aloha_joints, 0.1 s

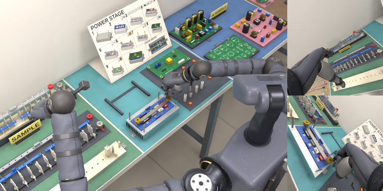R joints 64 50 -69 114 53 -59 33, 548 -129 81, 9 5 -99, 84 53 11, 0, tips 21 44 80, 17 53 126, 6 44 75, -10 40 67, -22 38 59. L joints 98 67 -59 93 74 -97 30, 540 422 352, 0 0 -100, -99 -17 0, 96, tips 15 12 123, 21 -106 124, 4 -106 125, -13 -107 122, -28 -104 102. Torso joints 628. Base. Camera -207 688 1333, 49 -44 -75, -65 -76 1
[1.712, 1.166, -1.034, 1.631, 1.291, -1.693, 0.530, 1.00, 0.015, 0.012, 0.123, 0.021, -0.106, 0.124, 0.004, -0.106, 0.125, -0.013, -0.107, 0.122, -0.028, -0.104, 0.102, 1.115, 0.870, -1.205, 1.982, 0.924, -1.031, 0.569, 0.00, 0.021, 0.044, 0.080, 0.017, 0.053, 0.126, 0.006, 0.044, 0.075, -0.010, 0.040, 0.067, -0.022, 0.038, 0.059, 0.628, 0.000, 0.000, 0.000]

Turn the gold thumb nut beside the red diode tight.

[1.710, 1.167, -1.034, 1.630, 1.292, -1.691, 0.529, 1.00, 0.015, 0.012, 0.123, 0.021, -0.106, 0.124, 0.004, -0.106, 0.125, -0.013, -0.107, 0.122, -0.028, -0.104, 0.102, 1.101, 0.906, -1.200, 2.019, 0.927, -1.027, 0.571, 0.00, 0.021, 0.045, 0.080, 0.017, 0.048, 0.124, 0.006, 0.044, 0.075, -0.010, 0.040, 0.067, -0.022, 0.038, 0.059, 0.628, 0.000, 0.000, -0.001]
